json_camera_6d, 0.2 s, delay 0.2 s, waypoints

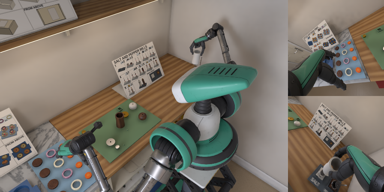R 386 -315 1549, -7 85 52, -92 -26 30, 45, tips 16 12 124, 24 71 125, 6 73 125, -10 43 55, -22 42 50. L -296 265 915, 0 76 66, 88 31 -36, 96, tips 15 12 123, 21 -106 124, 4 -106 125, -13 -107 122, -28 -104 102. Base. Camera 1037, 0 -76 -65
{"right": {"position": [0.386, -0.315, 1.549], "rotation": [-0.390, 0.456, -0.800, -0.918, -0.256, 0.302], "gripper": 0.045, "thumb": [0.016, 0.012, 0.124], "index": [0.024, 0.071, 0.125], "middle": [0.006, 0.073, 0.125], "ring": [-0.010, 0.043, 0.055], "little": [-0.022, 0.042, 0.050]}, "left": {"position": [-0.296, 0.265, 0.915], "rotation": [0.472, -0.578, 0.666, 0.882, 0.309, -0.357], "gripper": 0.096, "thumb": [0.015, 0.012, 0.123], "index": [0.021, -0.106, 0.124], "middle": [0.004, -0.106, 0.125], "ring": [-0.013, -0.107, 0.122], "little": [-0.028, -0.104, 0.102]}, "base": [0.000, 0.000, 0.000]}

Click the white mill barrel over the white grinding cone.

{"right": {"position": [0.386, -0.277, 1.582], "rotation": [-0.385, 0.452, -0.805, -0.921, -0.250, 0.300], "gripper": 0.031, "thumb": [0.017, 0.041, 0.118], "index": [0.022, 0.058, 0.121], "middle": [0.006, 0.058, 0.120], "ring": [-0.010, 0.044, 0.055], "little": [-0.022, 0.042, 0.050]}, "left": {"position": [-0.297, 0.264, 0.914], "rotation": [0.476, -0.577, 0.664, 0.880, 0.307, -0.364], "gripper": 0.096, "thumb": [0.015, 0.012, 0.123], "index": [0.021, -0.106, 0.124], "middle": [0.004, -0.106, 0.125], "ring": [-0.013, -0.107, 0.122], "little": [-0.028, -0.104, 0.102]}, "base": [0.000, -0.001, 0.000]}
